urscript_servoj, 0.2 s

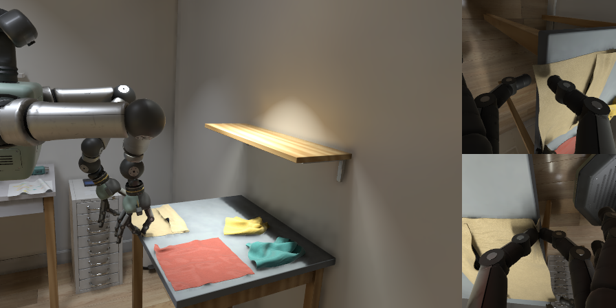R joints 99 28 -118 122 -63 -13 -1, 431 -106 25, 13 5 -99, -99 -1 -13, 0, tips 0 -10 146, 23 78 145, 0 7 148, -23 78 145. L joints 100 7 -132 136 -73 -46 41, 400 107 18, 51 0 -86, 86 2 51, 19, tips 0 20 144, 23 -98 133, 0 -17 146, -23 -98 133. Torso joints 701. Base. Camera 243 -1187 560, 42 88 -22, 91 -42 7
servoj([1.7276, 0.4959, -2.0561, 2.1336, -1.0996, -0.2308, -0.0110]) # right
rq_move(255) # right
set_thumb([0.000, -0.010, 0.146]) # right
set_index([0.023, 0.078, 0.145]) # right
set_middle([0.000, 0.007, 0.148]) # right
set_ring([-0.023, 0.078, 0.145]) # right
servoj([1.7529, 0.1231, -2.3006, 2.3765, -1.2747, -0.7993, 0.7122]) # left
rq_move(216) # left
set_thumb([0.000, 0.020, 0.144]) # left
set_index([0.023, -0.098, 0.133]) # left
set_middle([0.000, -0.017, 0.146]) # left
set_ring([-0.023, -0.098, 0.133]) # left
set_torso([0.701])
set_base([0.000, 0.000, 0.0000])

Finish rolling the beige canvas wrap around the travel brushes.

servoj([1.7246, 0.4953, -2.0575, 2.1316, -1.0977, -0.2334, -0.0126]) # right
set_thumb([0.000, 0.019, 0.129]) # right
set_index([0.023, 0.077, 0.145]) # right
set_middle([0.000, -0.033, 0.118]) # right
servoj([1.7214, 0.1087, -2.3211, 2.3472, -1.2838, -0.8332, 0.7172]) # left
rq_move(210) # left
set_thumb([0.000, 0.021, 0.145]) # left
set_index([0.023, -0.101, 0.131]) # left
set_middle([0.000, -0.020, 0.147]) # left
set_ring([-0.023, -0.102, 0.129]) # left
set_torso([0.703])
